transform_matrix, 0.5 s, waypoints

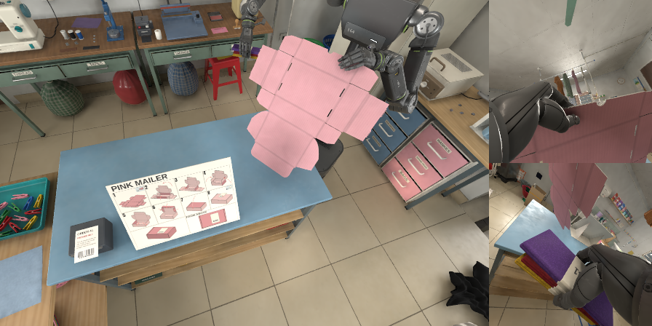R 427 -443 1061, 11 8 -99, 81 57 13, 51, tips 13 4 104, 18 68 106, 4 68 105, -10 68 102, -23 70 92. L 505 52 1290, 61 -67 -42, -57 0 -82, 0, tips 13 -32 104, 17 -41 105, 2 -39 105, -10 -38 102, -23 -40 91. Base. Camera 1329 264 1777, -44 -32 -84, -66 75 6
right matrix: -0.575 0.811 0.109 0.427 0.818 0.570 0.077 -0.443 0.000 0.133 -0.991 1.061; gripper: 0.051; thumb: 0.013 0.004 0.104; index: 0.018 0.068 0.106; middle: 0.004 0.068 0.105; ring: -0.010 0.068 0.102; little: -0.023 0.070 0.092
left matrix: -0.556 -0.567 0.608 0.505 -0.739 0.002 -0.673 0.052 0.380 -0.824 -0.420 1.290; gripper: 0.000; thumb: 0.013 -0.032 0.104; index: 0.017 -0.041 0.105; middle: 0.002 -0.039 0.105; ring: -0.010 -0.038 0.102; little: -0.023 -0.040 0.091
base: 0.000 0.000 0.000

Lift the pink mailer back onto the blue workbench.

right matrix: -0.575 0.810 0.110 0.426 0.818 0.570 0.077 -0.443 0.000 0.134 -0.991 1.062; gripper: 0.036; thumb: 0.014 0.023 0.103; index: 0.017 0.058 0.104; middle: 0.004 0.065 0.104; ring: -0.010 0.065 0.102
left matrix: -0.557 -0.564 0.610 0.505 -0.740 0.003 -0.673 0.051 0.378 -0.826 -0.418 1.291; thumb: 0.013 -0.066 0.084; index: 0.014 -0.014 0.087; middle: 0.005 -0.031 0.099; ring: -0.009 -0.035 0.101
base: 0.010 0.011 -0.035
